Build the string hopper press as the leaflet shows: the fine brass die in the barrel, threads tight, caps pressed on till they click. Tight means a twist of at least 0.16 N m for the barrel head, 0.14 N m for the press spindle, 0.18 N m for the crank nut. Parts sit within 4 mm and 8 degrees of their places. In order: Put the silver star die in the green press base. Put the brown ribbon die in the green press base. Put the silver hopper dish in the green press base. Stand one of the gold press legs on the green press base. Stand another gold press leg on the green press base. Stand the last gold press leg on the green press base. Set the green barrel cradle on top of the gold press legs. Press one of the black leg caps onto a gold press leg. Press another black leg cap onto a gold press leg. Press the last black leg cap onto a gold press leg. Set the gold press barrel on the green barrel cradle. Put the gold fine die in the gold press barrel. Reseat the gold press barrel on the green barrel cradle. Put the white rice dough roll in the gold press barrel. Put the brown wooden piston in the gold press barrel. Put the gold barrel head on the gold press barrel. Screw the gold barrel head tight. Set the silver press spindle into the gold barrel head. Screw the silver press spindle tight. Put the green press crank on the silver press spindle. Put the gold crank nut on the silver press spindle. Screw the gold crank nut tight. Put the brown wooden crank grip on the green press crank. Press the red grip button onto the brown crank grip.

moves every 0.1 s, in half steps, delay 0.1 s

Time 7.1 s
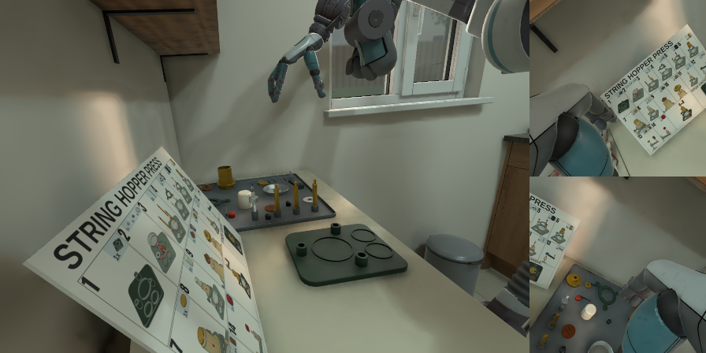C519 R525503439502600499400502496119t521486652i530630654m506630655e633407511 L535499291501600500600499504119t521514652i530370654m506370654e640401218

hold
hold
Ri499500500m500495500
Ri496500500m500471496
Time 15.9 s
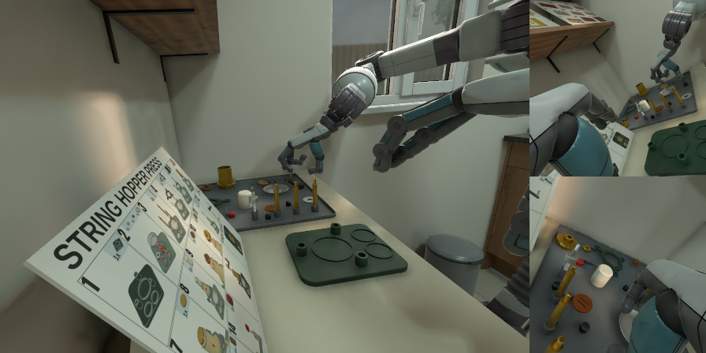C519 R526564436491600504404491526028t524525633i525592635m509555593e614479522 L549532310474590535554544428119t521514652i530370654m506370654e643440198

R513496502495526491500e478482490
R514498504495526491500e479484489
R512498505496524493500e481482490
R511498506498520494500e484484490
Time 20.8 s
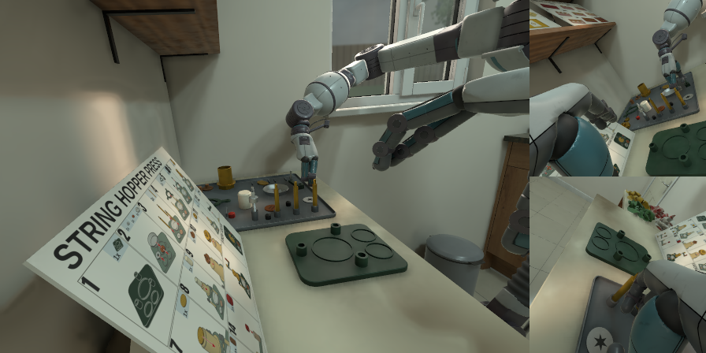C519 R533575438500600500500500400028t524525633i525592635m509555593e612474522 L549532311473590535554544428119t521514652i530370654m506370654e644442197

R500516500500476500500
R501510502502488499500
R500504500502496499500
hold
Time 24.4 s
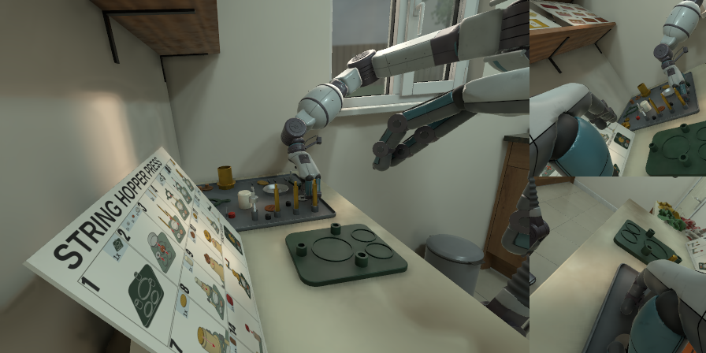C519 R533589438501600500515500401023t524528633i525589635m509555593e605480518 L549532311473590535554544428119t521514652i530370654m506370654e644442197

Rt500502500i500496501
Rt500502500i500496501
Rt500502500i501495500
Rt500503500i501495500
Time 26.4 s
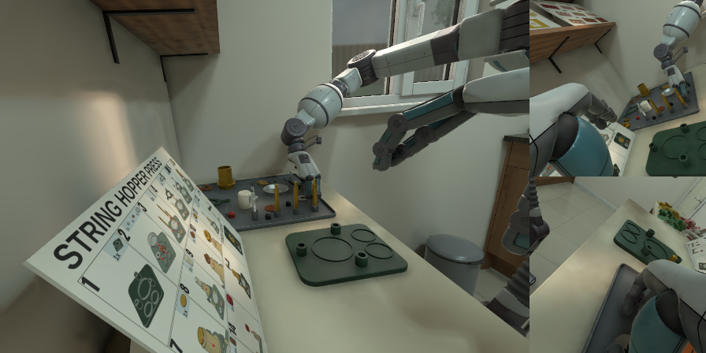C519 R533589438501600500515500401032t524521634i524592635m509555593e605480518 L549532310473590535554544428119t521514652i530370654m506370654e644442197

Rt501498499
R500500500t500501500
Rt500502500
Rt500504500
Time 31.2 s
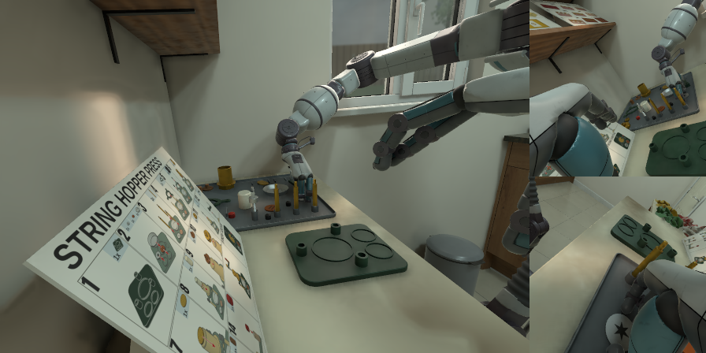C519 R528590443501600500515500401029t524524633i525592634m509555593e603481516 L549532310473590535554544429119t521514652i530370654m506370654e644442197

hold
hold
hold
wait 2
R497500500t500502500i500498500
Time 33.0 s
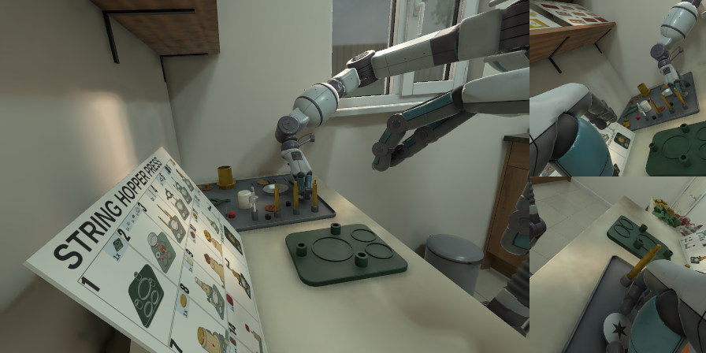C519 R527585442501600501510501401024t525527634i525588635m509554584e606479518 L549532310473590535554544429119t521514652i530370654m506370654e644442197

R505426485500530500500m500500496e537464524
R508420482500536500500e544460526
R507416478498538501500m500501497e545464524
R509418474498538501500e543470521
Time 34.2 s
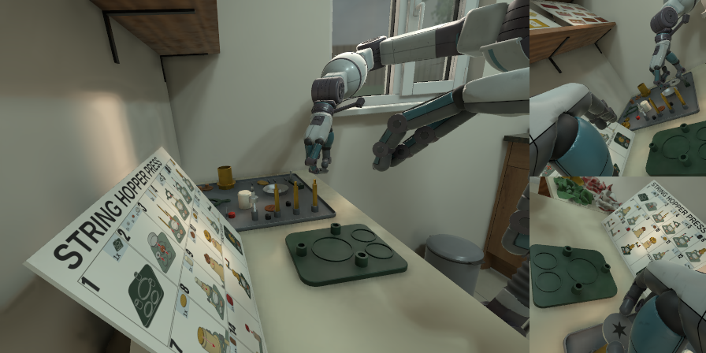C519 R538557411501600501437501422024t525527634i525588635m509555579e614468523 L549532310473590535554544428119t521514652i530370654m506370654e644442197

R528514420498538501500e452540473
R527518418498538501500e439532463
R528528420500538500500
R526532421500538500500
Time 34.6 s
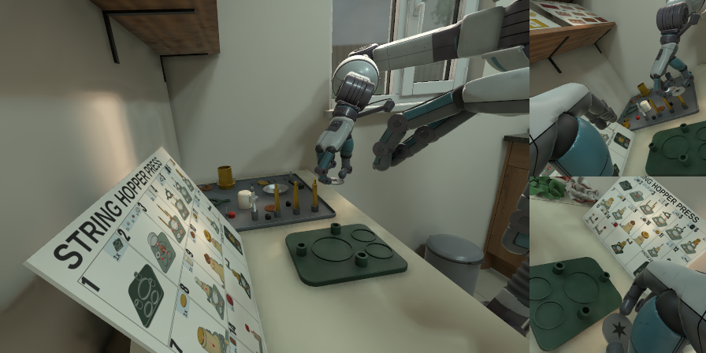C519 R544561395501600501418501442024t525527634i525588635m509555579e602475516 L549532311473590535554544428119t521514652i530370654m506370654e644442197

R525534422500538503500
R526538424500538503500e417556424
R528538425501538502500e414556414
R526538424500538500500e418562404
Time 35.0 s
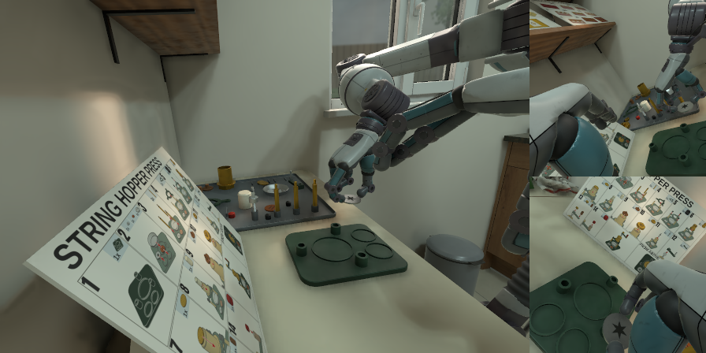C519 R550568379500600500406500467024t525527634i525588635m509555579e585486501 L549532311473590535554544428119t521514652i530370654m506370654e644442197

R526540424500538500500e423568394
R526538427501536502500e431568391
R526538435503534500500e443566396
R520538447503530500500e456560408
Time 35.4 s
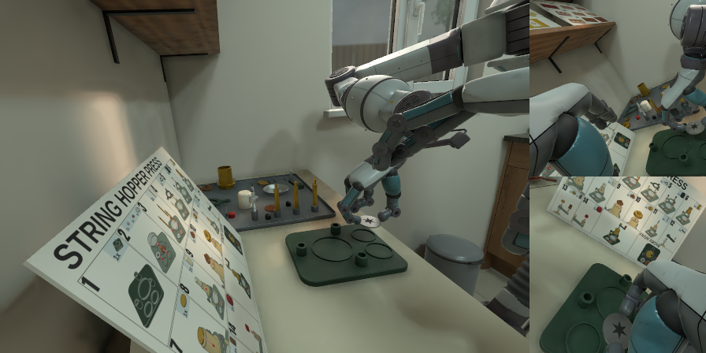C519 R555575364500600499400500492024t525527634i525588635m509555579e571500480 L549532310473590535554544428119t521514652i530370654m506370654e644442197

R514534464503520500500
R510534481503512500500
R502520493
R502510499
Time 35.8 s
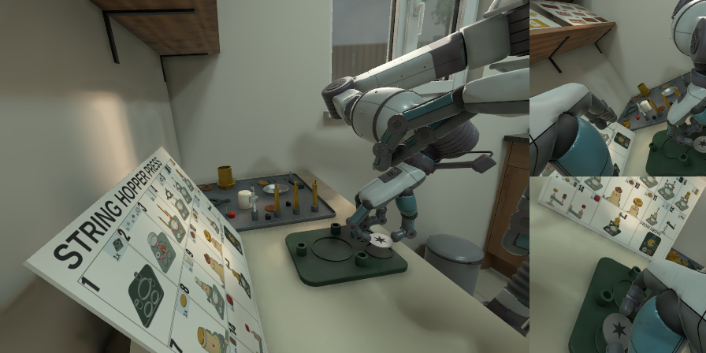C519 R557581358500600500400500503024t525527634i525588635m509555579e568507471 L549532310473590535554544428119t521514652i530370654m506370654e644442197

hold
hold
R500500500500502500500
Re488476492
Re476448484
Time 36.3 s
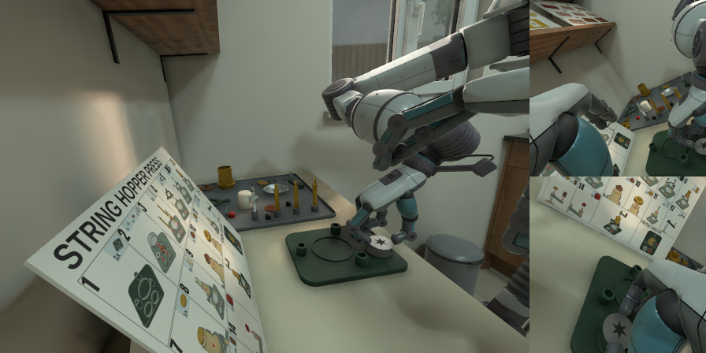C519 R557582359500600500400500504024t525527634i525588635m509555579e567506470 L549532310473590535554544428119t521514652i530370654m506370654e644442197

Re472434480
Re472436477
Re472434474
Re473432473
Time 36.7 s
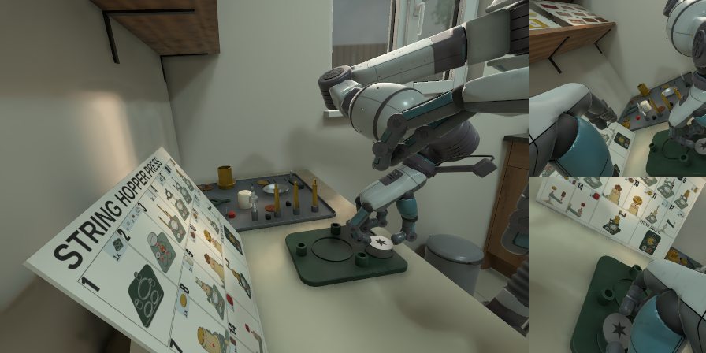C519 R557582359499600500400499504024t525527634i525588635m509555579e561493465 L549532310473590535554544428119t521514652i530370654m506370654e644442197

Re475432469
Re475432466
Re478432463
R500498497e480432459
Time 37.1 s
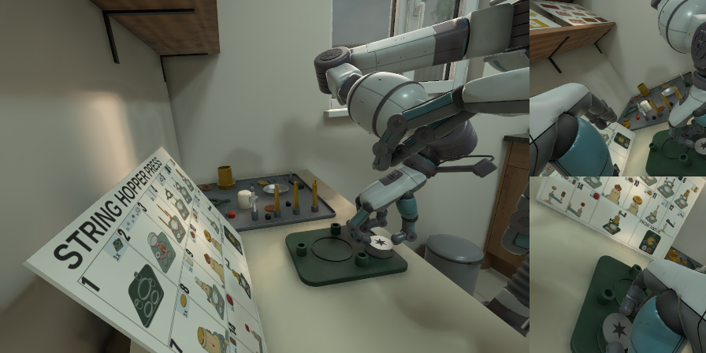C519 R557582359499600500400499504024t525527634i525588635m509555579e556479459 L549532311473590535554544428119t521514652i530370654m506370654e644442197

Re484438461
R500500500
Rt500512495i501490497m500501499
hold
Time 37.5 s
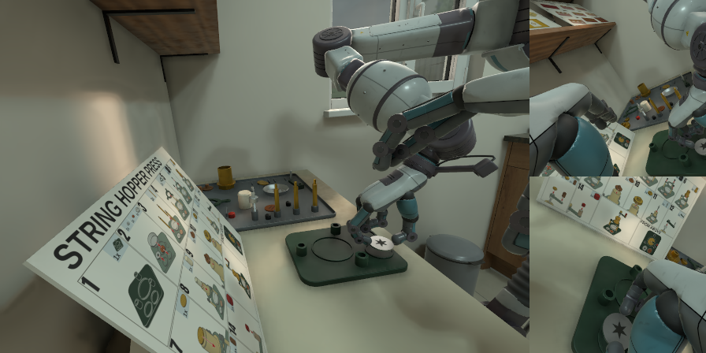C519 R557582358499600500400499504024t525527634i525588635m509555579e554471454 L549532310473590535554544429119t521514652i530370654m506370654e644442197

hold
hold
hold
R501502502499500498500
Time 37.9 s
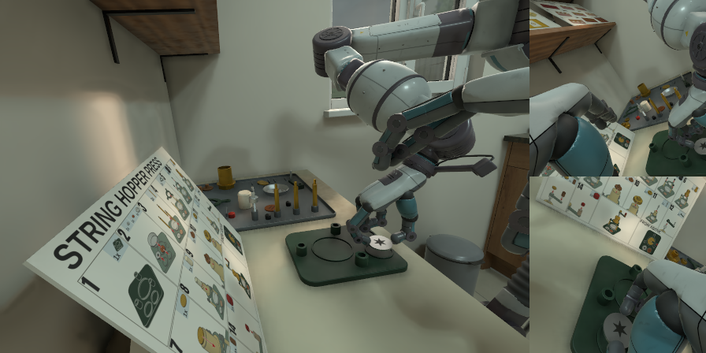C519 R557582359499600500400499504024t525528633i525589636m509556579e554471454 L549532311473590535554544428119t521514652i530370654m506370654e644442197

R501506504497500500500
R501508507493500501500
R502510506493500501500e505508514
R502510506493500501500e505506512
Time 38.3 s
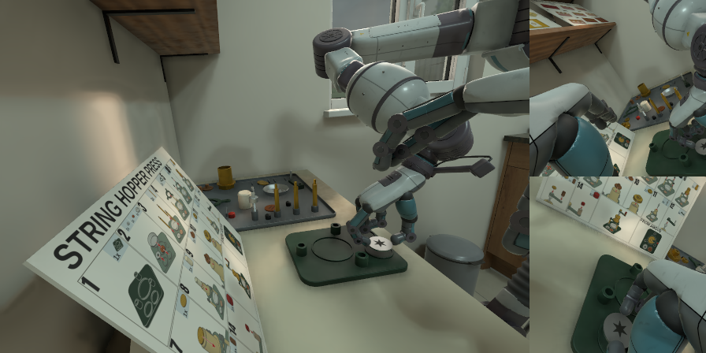C519 R557583359499600497400500504024t525528633i525589636m509556579e555473457 L549532310473590535554544429119t521514652i530370654m506370654e644442197

R501510504494500502500e503508513
R501508504494500502500e508518522
R502510506494500500500e512530529
R501506504e514530528
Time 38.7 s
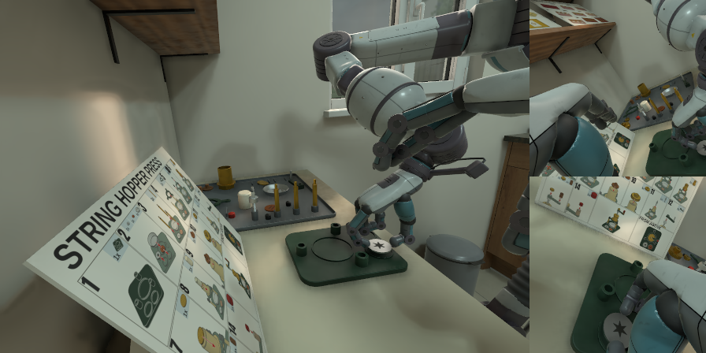C519 R557585360498600493400499504024t525528633i525589636m509556579e557476461 L549532310473590535554544429119t521514652i530370654m506370654e644442197

R500506503e510528521
R500502500498500501500e508518512
R502506499
R499504498
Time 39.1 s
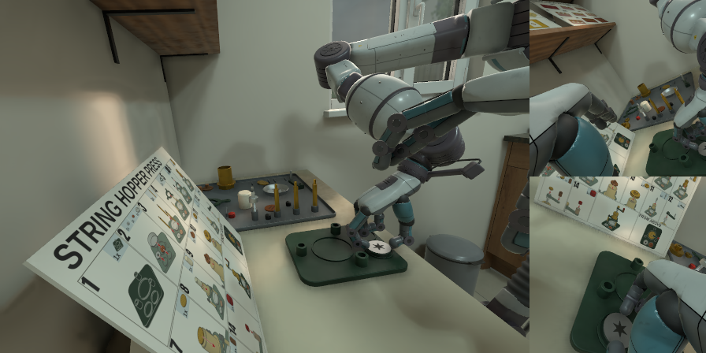C519 R558586361499600492400499504024t525528633i525589636m509556579e559481463 L549532311473590535554544428119t521514652i530370654m506370654e644442197

R500508500t500511497i502488496
hold
R500500500
hold
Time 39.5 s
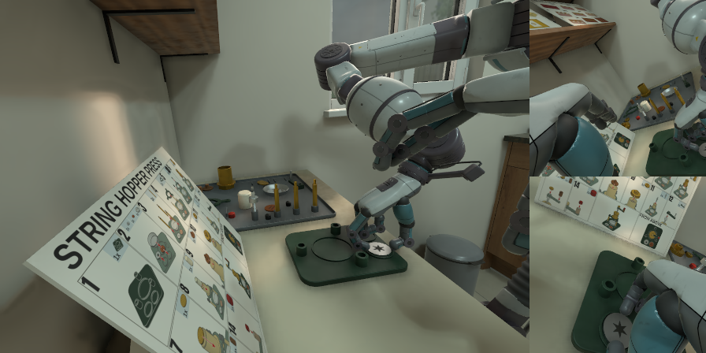C519 R557587360498600492400499504025t525528633i525589636m509556579e559481463 L549532311473590535554544428119t521514652i530370654m506370654e644442197

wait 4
Rt500509497i501490497
Rt500503499i501496499
Rt500499500i500501500
hold
Rt500499500i500502500
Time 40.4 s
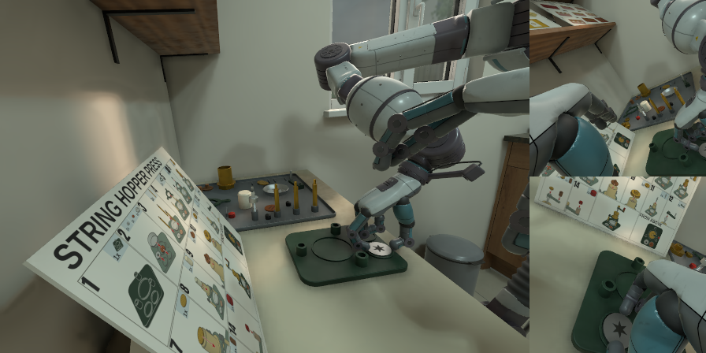C519 R557587360498600492400499504025t525527633i525589636m509556579e559481463 L549532310473590535554544428119t521514652i530370654m506370654e644442197

Rt500498500
Rt500497500i499504500
hold
Ri499503500
Ri500502500m500500501
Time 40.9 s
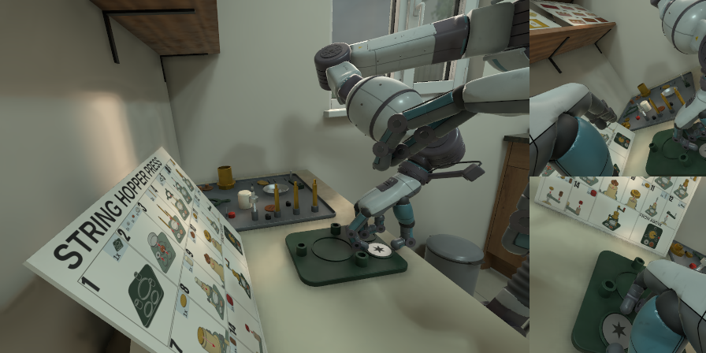C519 R557587360498600492400499504030t524524633i524593636m509556579e559481463 L549532310473590535554544428119t521514652i530370654m506370654e644442197

Ri500500499m500499506
Ri500499499m500500507
R500498500m500500507
R500486500500496500500i500499500m500500507
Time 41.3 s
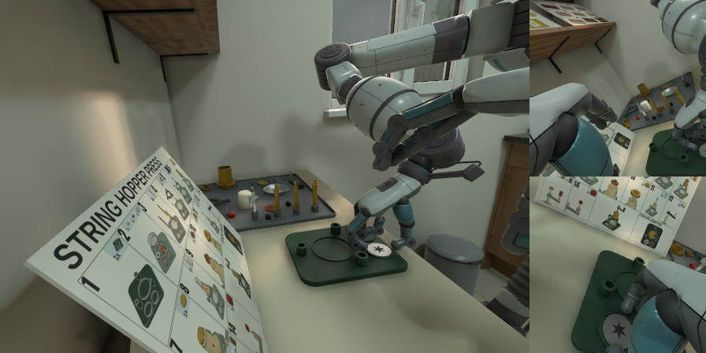C519 R557587360498600492400499504030t525524633i524593635m509556585e559481463 L549532310473590535554544428119t521514652i530370654m506370654e644442197

R498472504500492500500m500499506
R489462515501488502500m500499505
R478456527503484500500e518444545
R463456543502478499500m500500502e539448575
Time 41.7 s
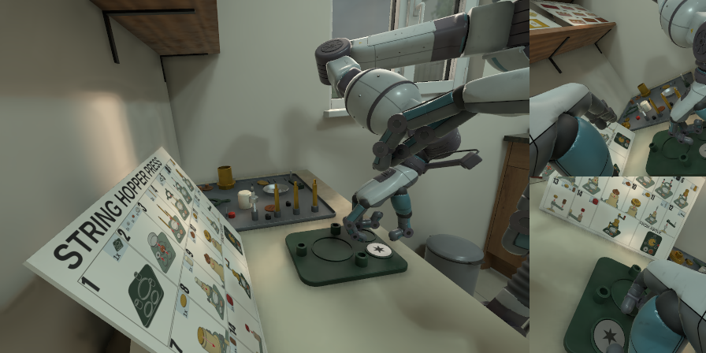C519 R555580363499600493400498496029t524524633i524592635m509555592e561474469 L549532310473590535554544429119t521514652i530370654m506370654e644442197

R448456556500474500500e560460605
R439458570500472500500e572460610
R436456575501470502500e581470610
R434454576501470502500e581466599
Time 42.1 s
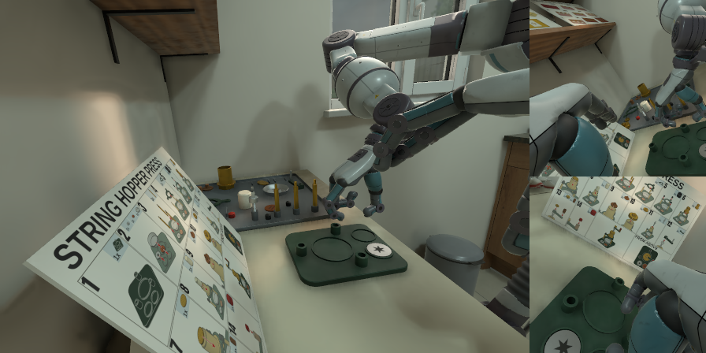C519 R543571376499600494403498476029t524524633i524592635m509555593e574465490 L549531311473589536554545429119t521514652i530370654m506370654e644442197

R435456578502470499500e579470585
R431452576503470500500e576474574
R433456575501470502500e571490563
R434464576500470500500e559484549
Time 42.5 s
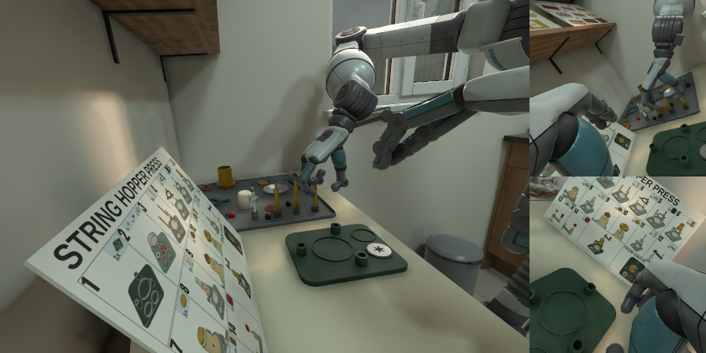C519 R530562392501600496411499455029t524524633i524592635m509555593e590461506 L549532310473590535554545429119t521514652i530370654m506370654e644442197

R431468579500470500500e549484537
R431478579502470499500e534482523
R431490579503470500500e518476511
R431496573501472502500
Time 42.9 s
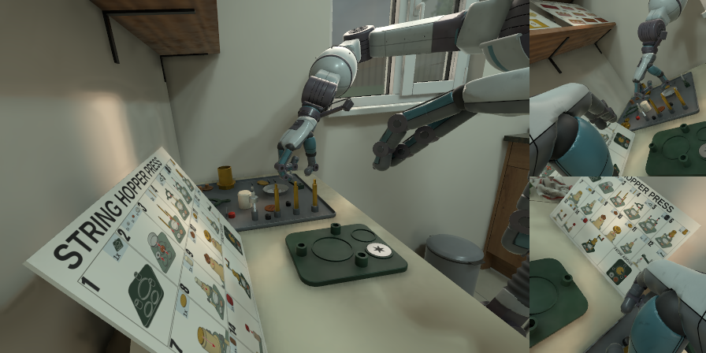C519 R516557408501600497423499437029t524524633i524592635m509555593e597456511 L549531311473590535554545428119t521514652i530370654m506370654e644442197

R439508570501474502500e504510505
R439514567501474502500e504540507
R446540566503472500500e493556501
R458564553503472500500
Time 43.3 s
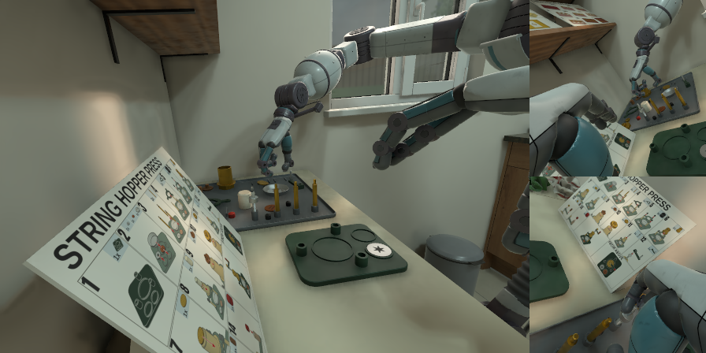C519 R503561422502600498436500423029t524524633i524592635m509555593e597462512 L549532310473590535554544428119t521514652i530370654m506370654e644442197

R473572529504474502500
R488574511504476502500
R497570503501480502500e481544485
R500558500501486502500
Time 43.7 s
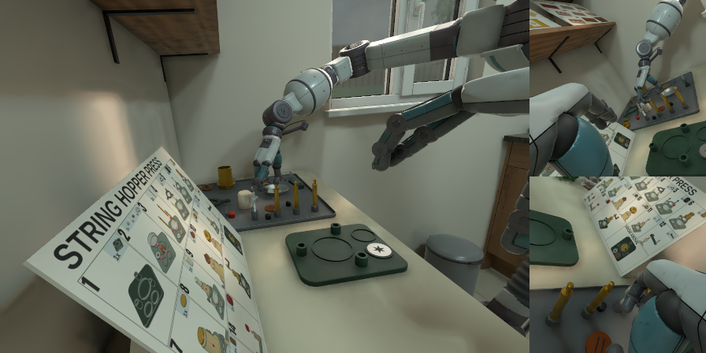C519 R500576426501600500451501413029t524524633i524592635m509555593e593473509 L549532310473590535554544428119t521514652i530370654m506370654e644442197

R500546500501490502500
R501532502500494500500
R501516502
hold
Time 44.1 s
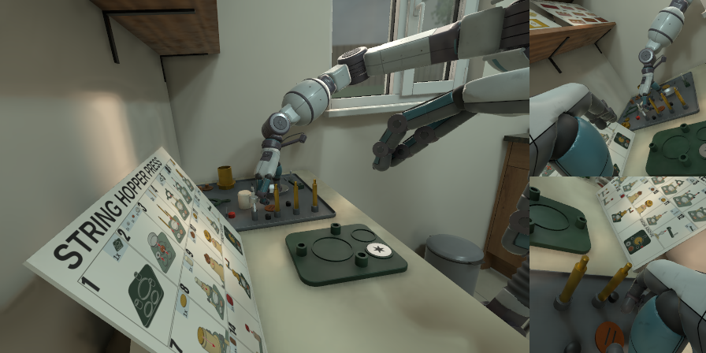C519 R499583427501600500455501411029t524524633i524592635m509555593e591478508 L549532311473590535554544428119t521514652i530370654m506370654e644442197

hold
R500500500
R500502500
R498506501
R500510500501500502500
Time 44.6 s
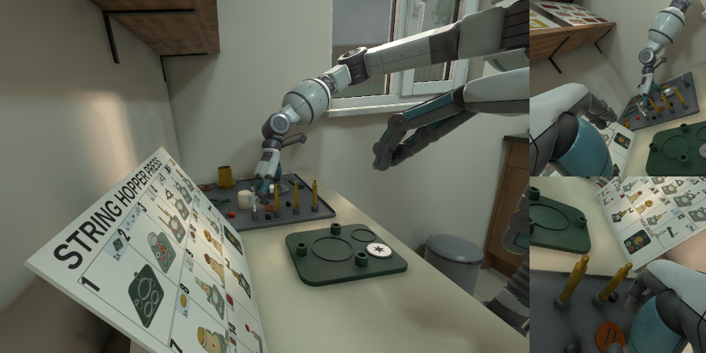C519 R500583426501600500455501411029t524524633i524592635m509555593e591478508 L549532310473590535554544428119t521514652i530370654m506370654e644442197

R500512500
R500510500
R498510501
R500510500
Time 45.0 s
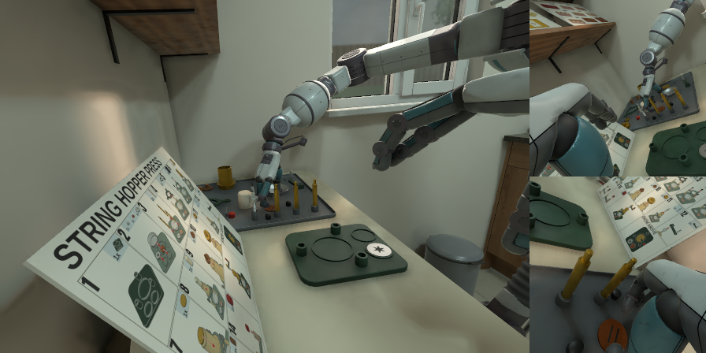C519 R500585427500600501455501411029t524524633i524592635m509555593e591479507 L549532310473590535554544429119t521514652i530370654m506370654e644442197

R500510500
R500510500
R500510500
R500512500
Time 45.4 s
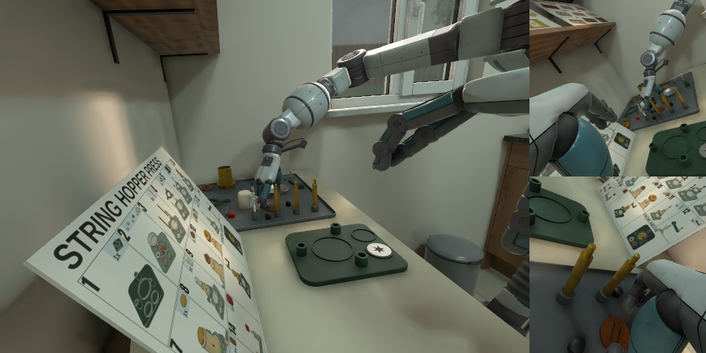C519 R500588427500600501455501411029t524524633i524592635m509555593e591480507 L549532310473590535554544428119t521514652i530370654m506370654e644442197

R500510500
R500510500
R500510500e496500495
R500510500e496500495
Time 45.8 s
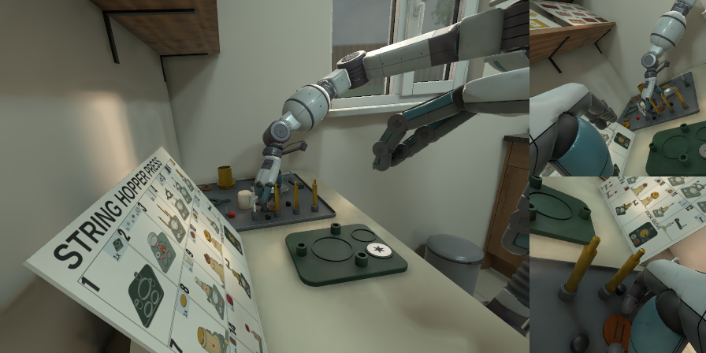C519 R500590427500600501455501411029t524524633i524592635m509555593e590481506 L549532310473590535554544428119t521514652i530370654m506370654e644442197

R500508500e497502497
R500512500e497506497
R500498500 L498498501
R501498502 L498498501
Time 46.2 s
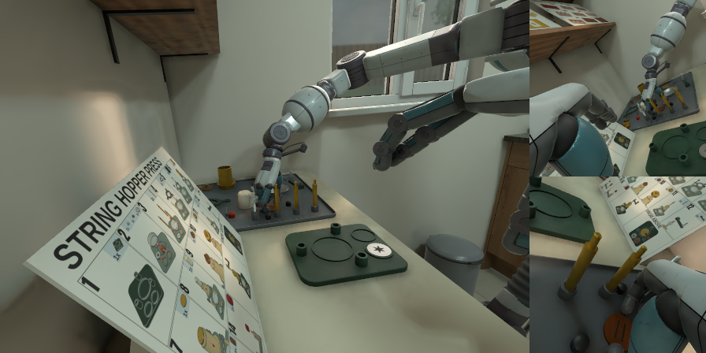C519 R499591426500600500455500411029t524524633i525591634m509555593e590481506 L549532310473590535554544429119t521514652i530370654m506370654e644442197

hold
hold
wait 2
Rt499503500i500497500
R500500500499500498500t500505500i501495500
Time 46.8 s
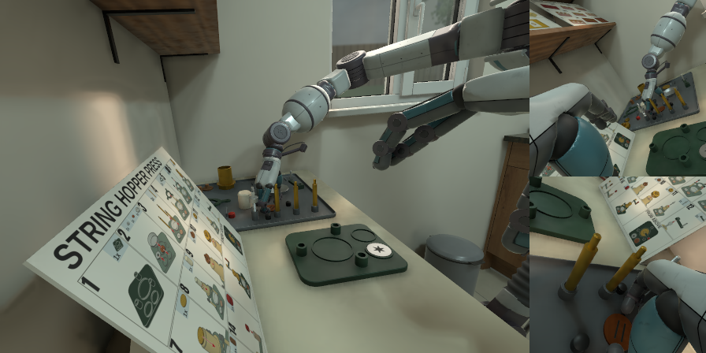C519 R499590427500600501455501411029t524524633i524592635m509555593e590481506 L549532311473590535554544428119t521514652i530370654m506370654e644442197

hold
Rt500499500i500495500
Rt500501499i500498499
Rt500505498i500495498m500499497
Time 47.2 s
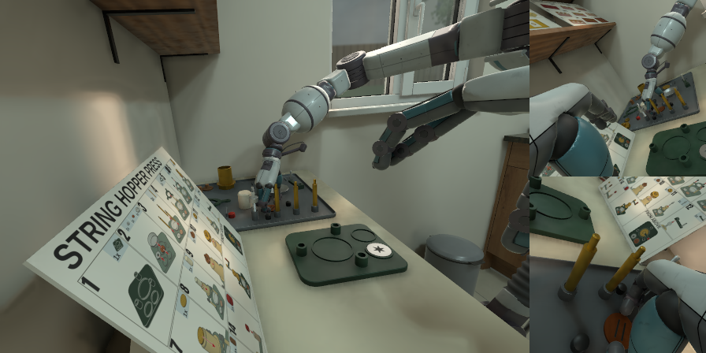C519 R500590427501600500455500411025t524525634i525587635m509555593e590482506 L549531311473590535554544429119t521514652i530370654m506370654e644442197

Rt501511497i501492497m500499496
Rt501511497i502490497
R500498500t501511497i502489497m500500496
R500488500m500500496
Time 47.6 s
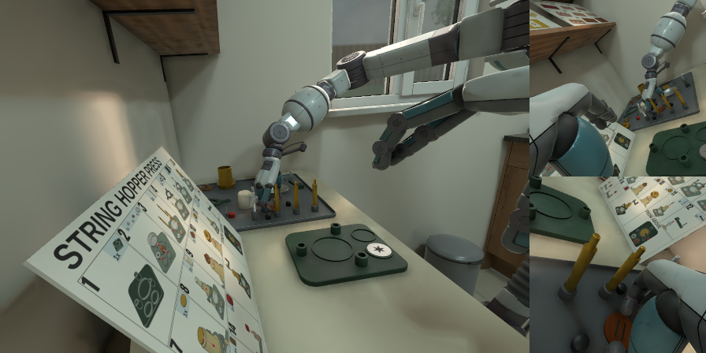C519 R500590427501600500455500411024t524527634i525588635m509554589e590482506 L549531311473590535554544428119t521514652i530370654m506370654e644442197

R500472500500502500500m500500496
R500452500500506500500m500500496
R500436500500508500500e511460512
R502420499500510500500m500500496e516448515
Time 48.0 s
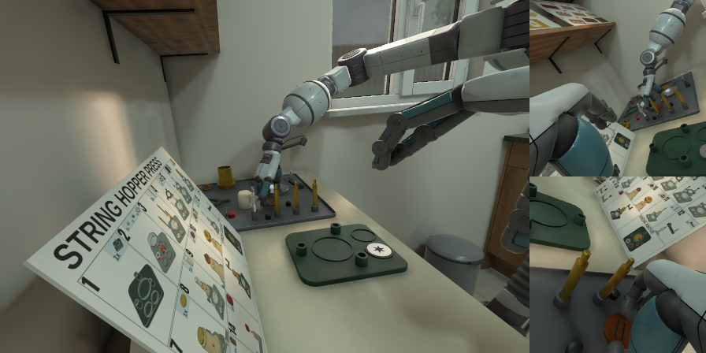C519 R499581427501600500452500412024t524527634i525588636m509554584e592476508 L549531311473590535554544428119t521514652i530370654m506370654e644442197

R503406497500512500500e520444517
R514404485502514499500m500501497e523442517
R530414471502516499500e520442514
R554440450499516498500e518450511
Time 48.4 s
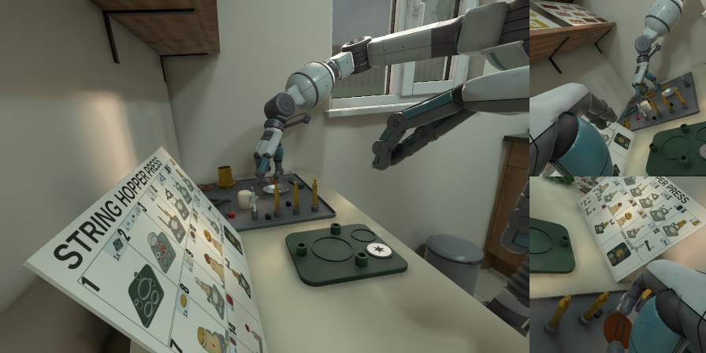C519 R502562424501600501443501418024t524527634i525588636m509555580e596464512 L549532311473590535554544428119t521514652i530370654m506370654e644442197

R574464433499514498500m500501498e515460508
R583484425500514500500e511490506
R583494422500516500500e507506505
R584508423499516498500
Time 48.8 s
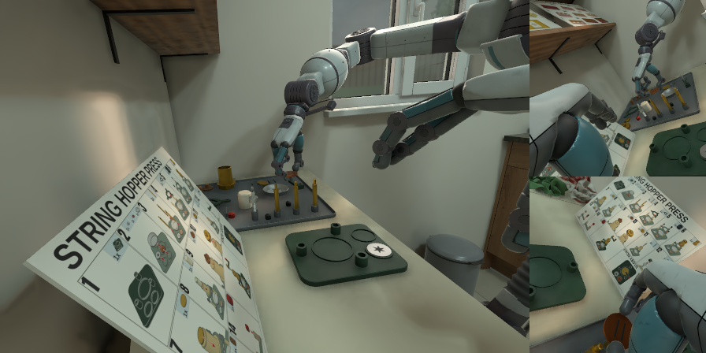C519 R519558409501600501435501424025t524527634i525588636m509556578e599461513 L549532310473590535554544429119t521514652i530370654m506370654e644442197

R580506422499516498500
R580526424499516498500
R576542428500516500500
R572556434500514500500
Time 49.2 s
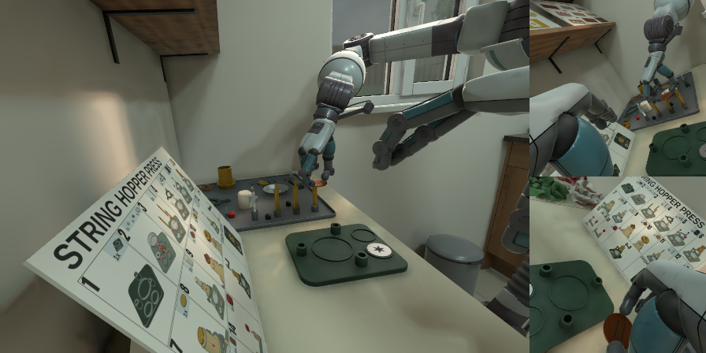C519 R535562394501600501426501433025t524527634i525588636m509556578e596467511 L549532311473590535554544428119t521514652i530370654m506370654e644442197

R568562438500514500500e464558471
R562562443500514500500e463560466
R556556448498514501500e467560465
R548550455498512501500
